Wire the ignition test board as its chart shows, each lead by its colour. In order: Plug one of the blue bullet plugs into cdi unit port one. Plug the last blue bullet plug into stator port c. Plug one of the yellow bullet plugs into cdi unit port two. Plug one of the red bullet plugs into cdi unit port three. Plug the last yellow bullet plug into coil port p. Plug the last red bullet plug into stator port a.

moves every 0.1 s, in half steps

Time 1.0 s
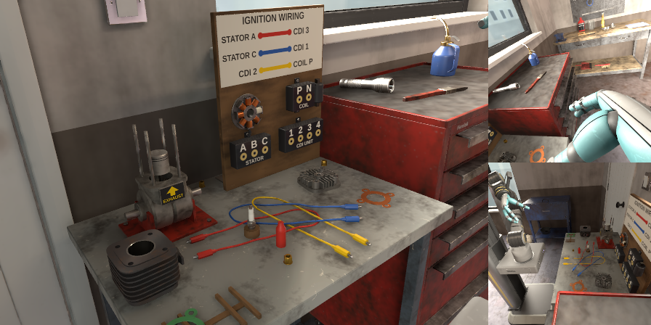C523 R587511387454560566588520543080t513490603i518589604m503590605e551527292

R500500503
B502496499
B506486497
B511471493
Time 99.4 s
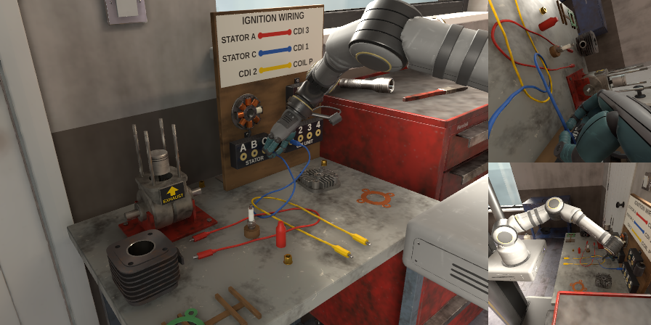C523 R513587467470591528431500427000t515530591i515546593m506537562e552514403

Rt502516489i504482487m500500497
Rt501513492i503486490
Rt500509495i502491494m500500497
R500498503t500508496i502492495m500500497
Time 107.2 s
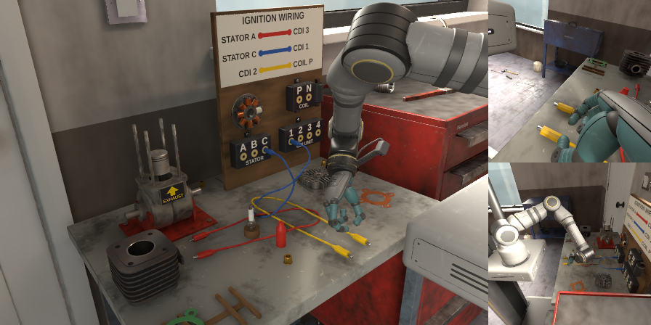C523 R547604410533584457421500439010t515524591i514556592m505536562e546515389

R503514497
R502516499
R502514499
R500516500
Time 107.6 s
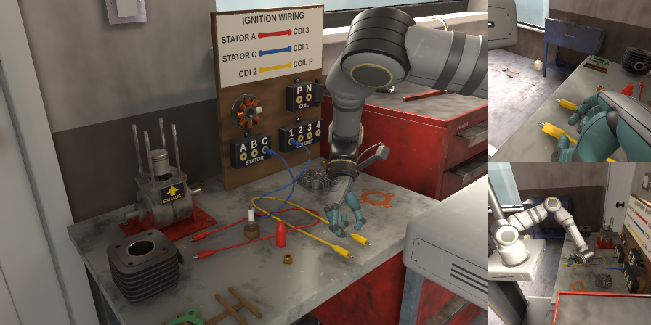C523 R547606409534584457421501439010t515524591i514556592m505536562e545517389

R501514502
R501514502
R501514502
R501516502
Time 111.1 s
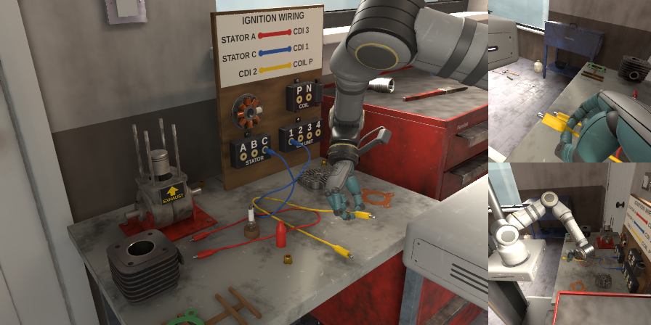C523 R547597409534584457421501439000t515530590i517544591m505537553e547510387

R493426529505524506500i501490494e518452493
R489408547512550511500t502511495e528434493
R488406564515576516500e537426495
R487416573518594519500e543424493
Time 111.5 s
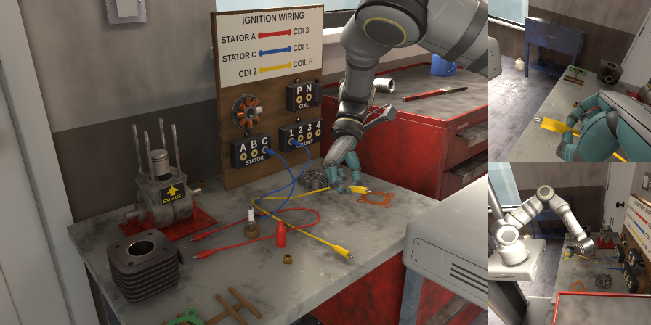C523 R545584415521587456410500456000t513532589i517543591m505537553e550501386

R488432574516602520500e544430490
R488444574514606520500t503511494i502489493e540436483
R488454574509608521500t503513493i502487491e536444478
R488462571504610520500t503515492i502486490e533452471
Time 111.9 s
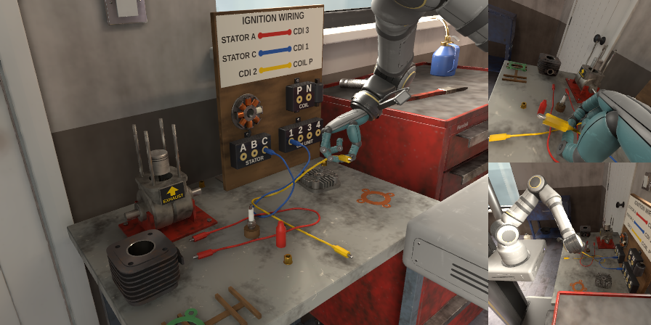C523 R542575427487591461401490511000t514534589i516541590m505537553e557490384

R490468573498610517500t503515491i503486489e531460465
R488476571491610515500t504518489i504484487m500501499e526464459
R490484573486608511500t504520486i504482484e522472457
R492492573482608510500t505521485i505481483e516478456
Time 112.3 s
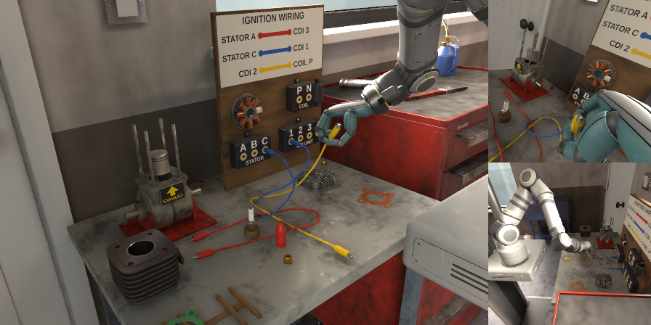C523 R539570439459588475426484566000t514535589i516541591m505538553e561484378

R495502573478608508500e510486458
R498508574473608504500e507492464
R501516574470606501500
R505522573466606499500t505521484
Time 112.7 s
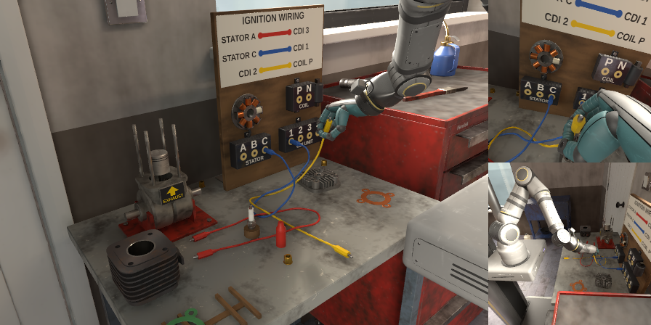C523 R538571451446584491476495597000t514535590i516541591m505538552e563482373

R510528572465602495500
R514534571464600493500
R513530564469584494500t505520485i505481483
R511520555478568495500
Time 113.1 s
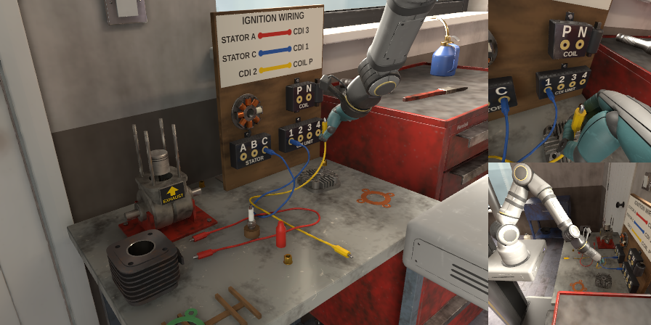C523 R540577462447585503530515594000t514535590i516542591m505538552e568479380

R508510548485552494500
R507506543486546496500t505520486i505482484m500500501
R507514543483546495500t504517489i504484487
R507534559478558495500t503513492i503488491m500500499
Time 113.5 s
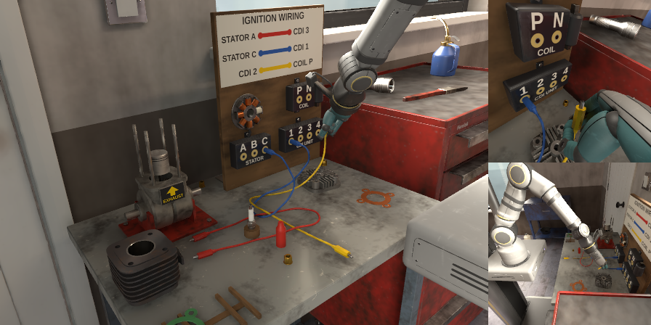C523 R542578470451587510555521581000t514535590i516542591m505538553e579477395

R502552573474564493500t503510494i502491493m500500499
R495558573478552495500i502490493
R490554560t503514491i503487490m500500501
R491534536t504516489i504485488
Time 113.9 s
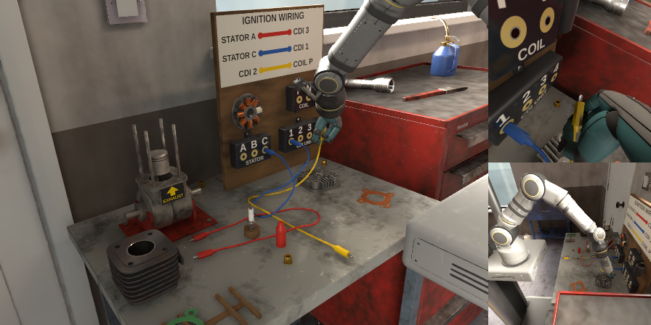C523 R541587481457590513576528558000t514535590i516542591m505538552e575487407

Rt504518488i504484486
R499504506t505521485i505480482
Rt505521484i505480481
hold
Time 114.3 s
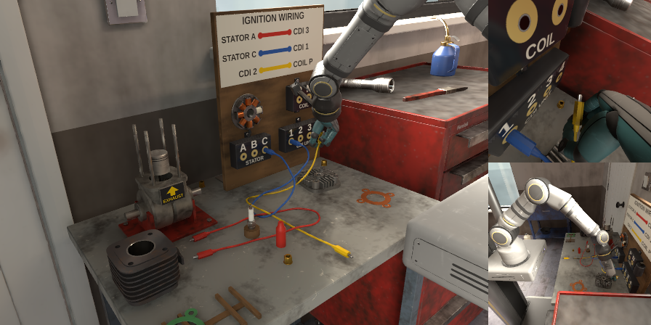C523 R541589483458590513577528557000t514535590i516542592m505538553e574489409

hold
hold
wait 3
Rt504518486i504483485
Rt504514490i504487489m500500498
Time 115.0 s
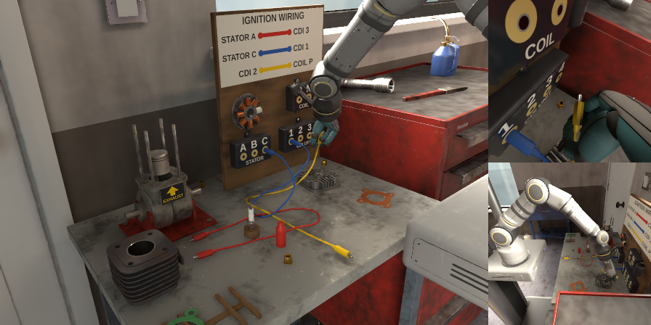C523 R541589483458590513577528557000t514535590i516542592m505538553e574489409

Ri504486488
Rt505520483i505480480
Rm500500501
Rt505521484i505480481m500500501
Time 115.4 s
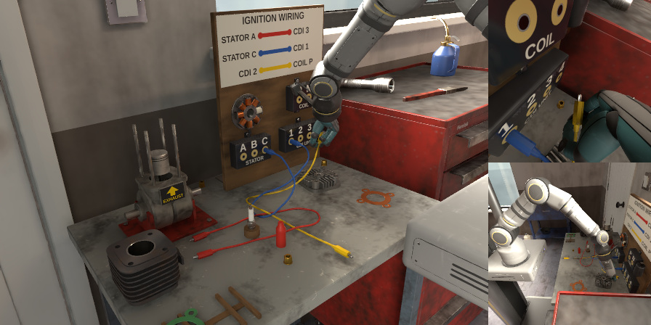C523 R541589483458590513577528557000t514535590i516542591m505538551e574489409

hold
Rt504516488i504485487m500500499
Rt503511492i503490491m500501498
Ri503487490
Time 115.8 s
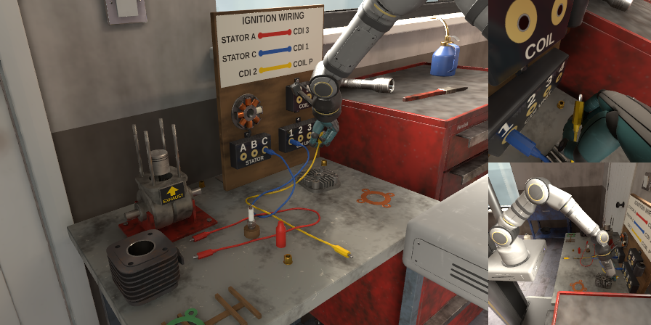C523 R541589483458590513577528557000t513535590i516542591m505539551e574489409

Rt505519485i505481482m501500500
Rt505521484i505480481m500499501
Rm500499502
Ri505479481
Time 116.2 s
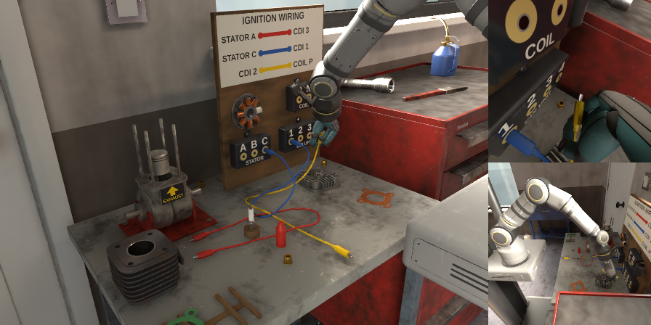C523 R541589483458590513577528557000t514535590i516542591m505538551e574489409

hold
hold
hold
hold
Rt505522483
